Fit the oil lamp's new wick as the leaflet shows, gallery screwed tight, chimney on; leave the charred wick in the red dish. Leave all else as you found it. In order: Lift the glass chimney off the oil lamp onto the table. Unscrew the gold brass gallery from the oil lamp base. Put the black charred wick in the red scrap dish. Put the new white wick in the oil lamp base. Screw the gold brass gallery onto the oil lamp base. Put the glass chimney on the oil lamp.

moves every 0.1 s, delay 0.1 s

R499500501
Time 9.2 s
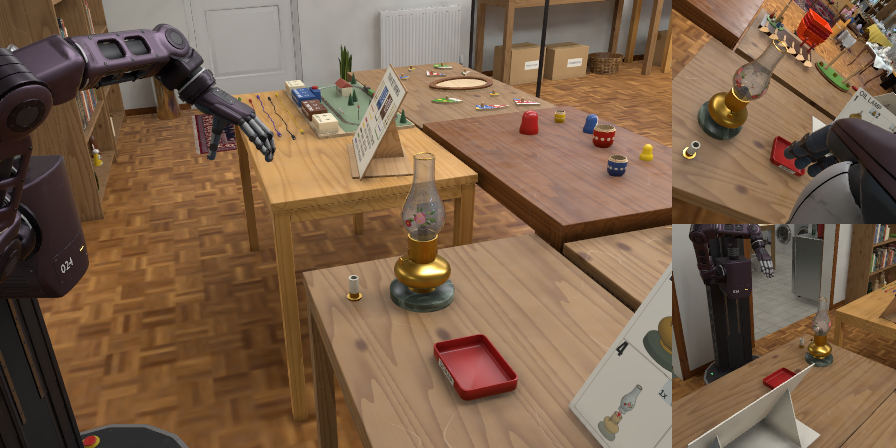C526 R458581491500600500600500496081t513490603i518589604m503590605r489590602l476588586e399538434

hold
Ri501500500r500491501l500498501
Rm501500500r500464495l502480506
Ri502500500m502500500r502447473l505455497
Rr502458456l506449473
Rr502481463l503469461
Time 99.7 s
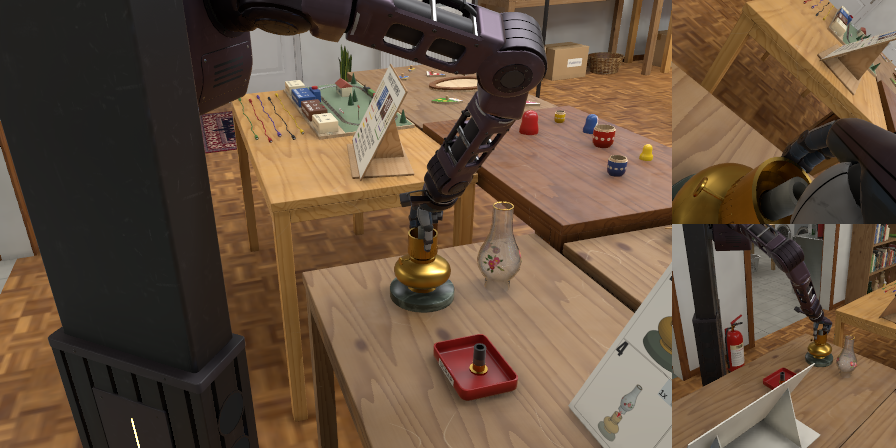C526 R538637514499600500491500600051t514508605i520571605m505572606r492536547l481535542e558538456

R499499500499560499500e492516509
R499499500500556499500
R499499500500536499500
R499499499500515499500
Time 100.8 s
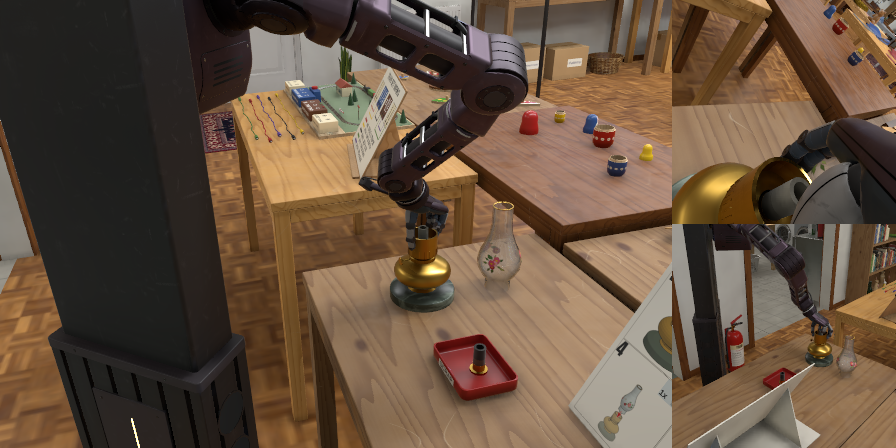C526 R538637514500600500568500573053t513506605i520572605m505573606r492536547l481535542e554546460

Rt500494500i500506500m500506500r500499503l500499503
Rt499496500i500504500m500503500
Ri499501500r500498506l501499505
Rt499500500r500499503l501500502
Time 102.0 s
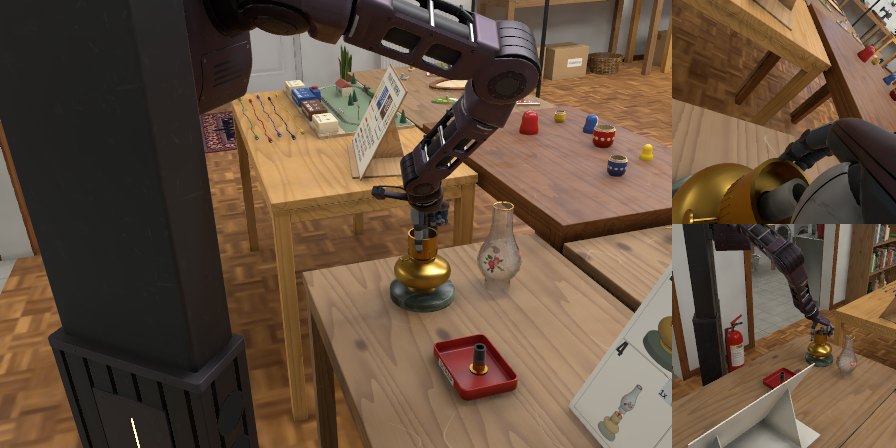C526 R538637515500600500521500598064t513501605i519578605m505578606r492533555l482534549e557540457

R499499499500439500500
R501499498499440500500
R500500498499439500500
R499500499500439500500
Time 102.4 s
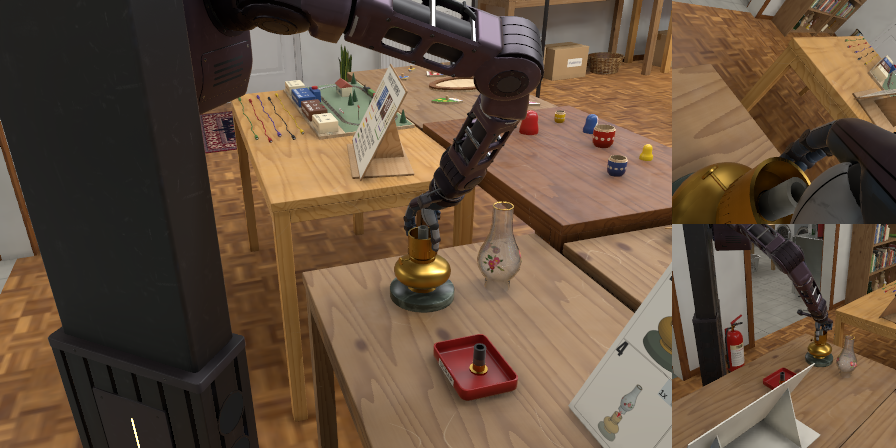C526 R539637514501600500443500582064t513501605i519578605m505578606r492533555l482533550e557540456

R498500500500439500500
R498499501500439500500
R498499501499440500500
R498499501499440500500
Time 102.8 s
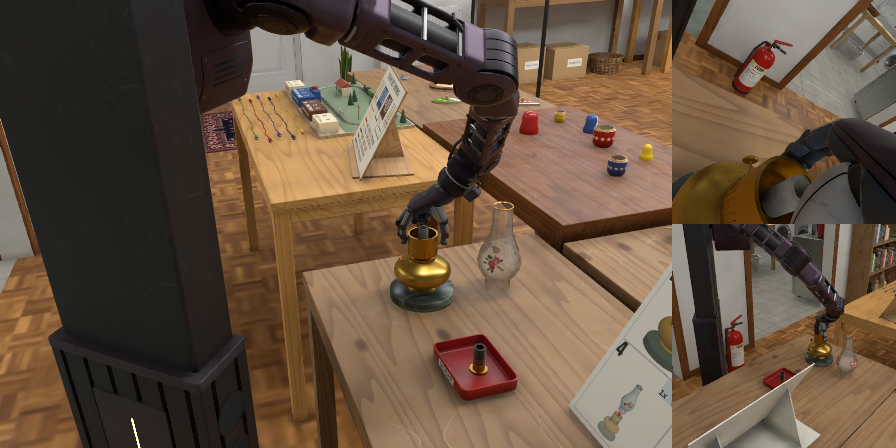C526 R539637514501600501401500512064t513501605i519578605m505578606r492533555l482533550e552545469

R498499501499439500500
R497500500499439500500
R497500500500439499500
R497500500500438499500
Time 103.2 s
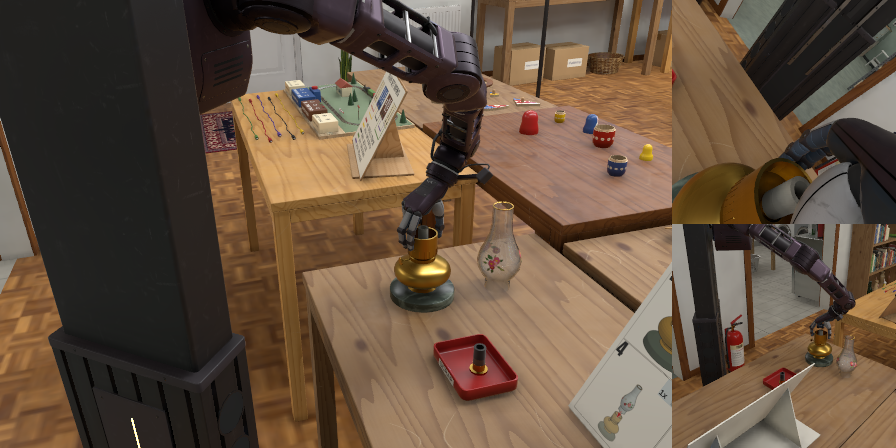C526 R539637514500600500424500436064t513501605i519578605m505578606r492533555l482533550e542548485

R498499501500439499500
R498499500499439499500e493487518
R498500500500439500500
R498500500500439500500
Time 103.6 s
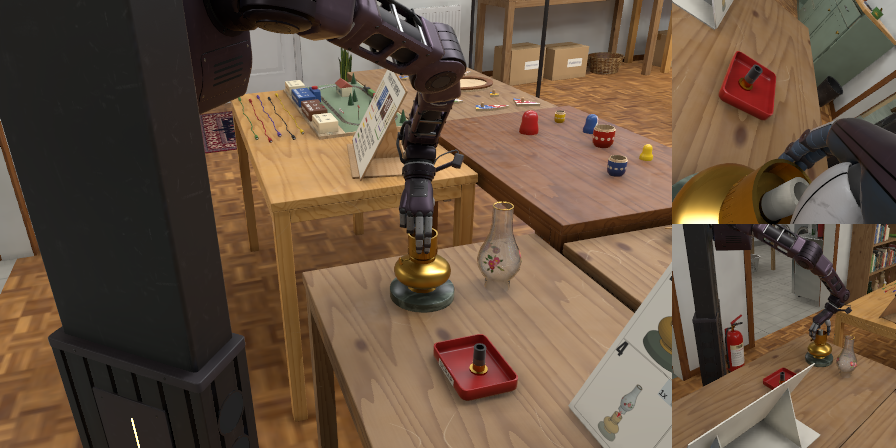C526 R539637514500600500497500400064t513501605i519578605m505578606r492533555l482533550e538545493

R498499500500440500500
R498499499500444499500
R498499499500463500500
R498500500500484500500
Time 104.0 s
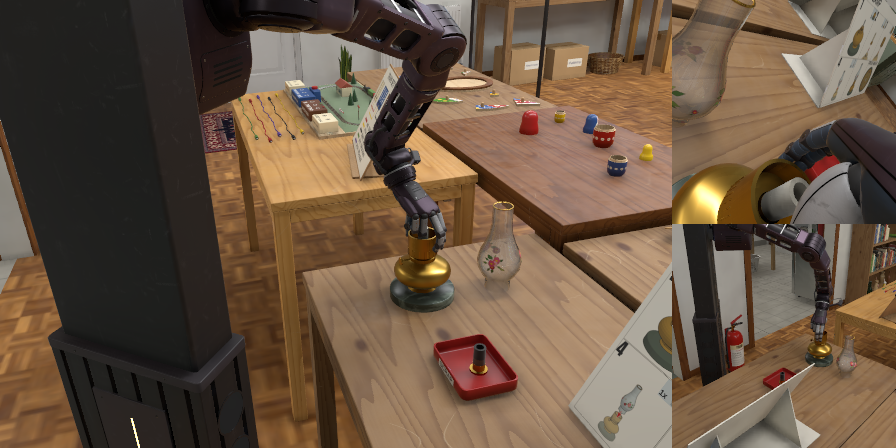C526 R539637514500600500571500429064t513501605i519578605m505578606r492533555l482533550e538539496

R499500500
hold
hold
Rt500505500i500494500m500496499
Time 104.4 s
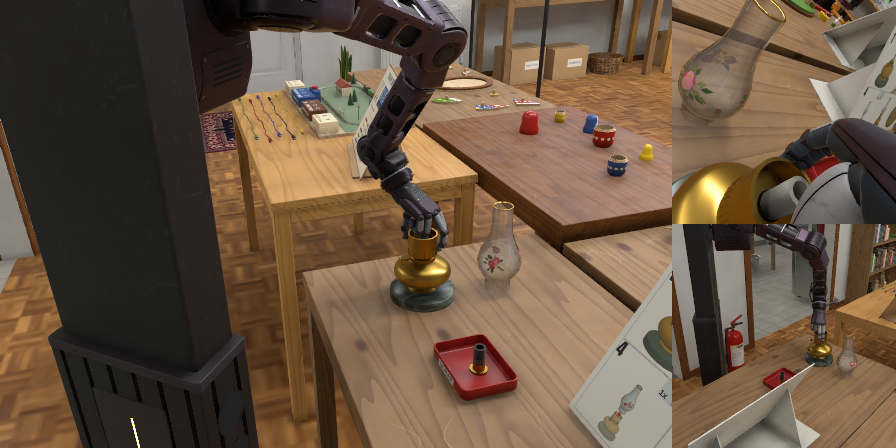C526 R539637514500600500580500440064t513501605i519578605m505578606r492533555l482533550e538538497

hold
Rt500505500i500494500m500495500
Rt500499500i500495500m500495500
Rt500499500i500495500m500495500
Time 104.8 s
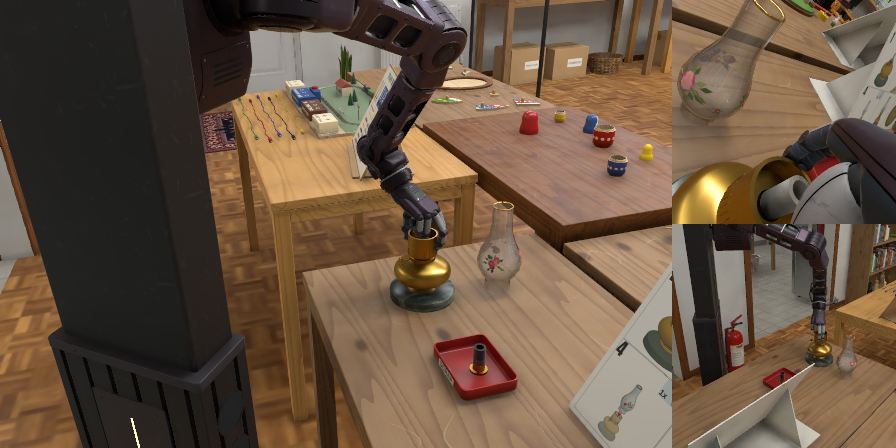C526 R539637514500600500580500440055t513505604i519572605m505573605r492533555l482533550e538538497

Ri501500500m500495500
R498499500m500498500
Rt500506500i500497500l500500499
Rt500511500i499494500m500496499r500500498l500500498
Rt501515500i499492500m500493499
R499499500500512500500r500500497l501500498
R499499500500533500500t501514499i499491499m500492498l501500498
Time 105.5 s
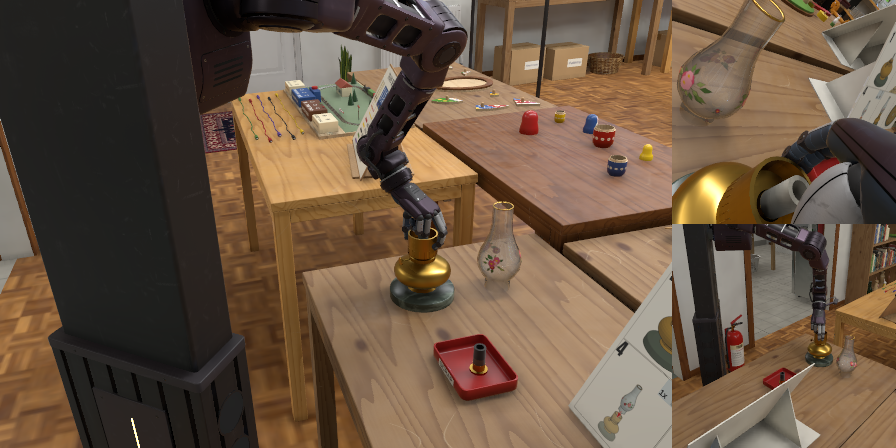C526 R539637514500600500580500440052t512506605i520571605m505570605r492533554l482533549e538538497

R499500500500550500500t501513499r500500498
R499500500500558500500r500500498l500500498
R499499500500558500500m500492499r500500498l500500498
R499499500500559500500
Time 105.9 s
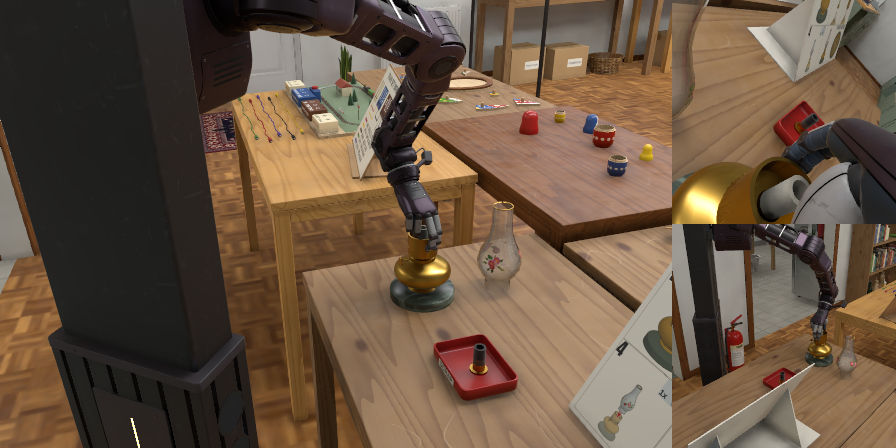C526 R539637514500600500534500406051t512506605i520570605m505570605r492533552l483533547e538542495

R500499500500558500500t503514499r500500498l500500498
R500499500500559500500
R500499500500558500500
R500499500500557500500r500501499l500501499e515501478
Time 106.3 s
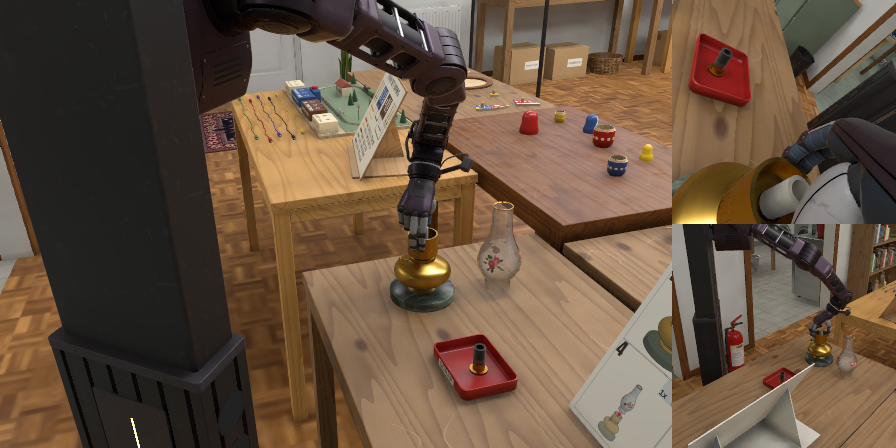C526 R538637514500600500455500411052t512506604i520570605m505570605r492533549l482533544e539547490

R501499500500558500500
R501499499500559500500
R501499499500558500500
R501499499500558500500r499501499l500501499
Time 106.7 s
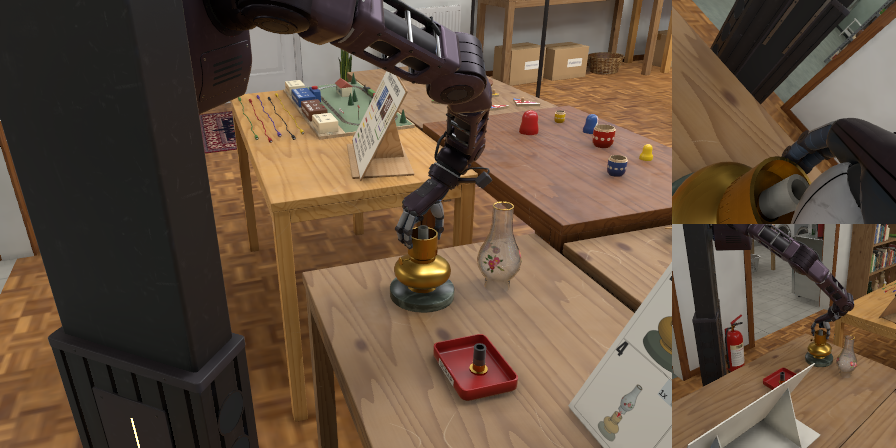C526 R538637514500600500405500470051t512506604i520570605m505570605r492534548l482534543e546547479

R501499499500558500500
R500499498500558499500
R500498498501559499500
R500499498501559500500r500501499
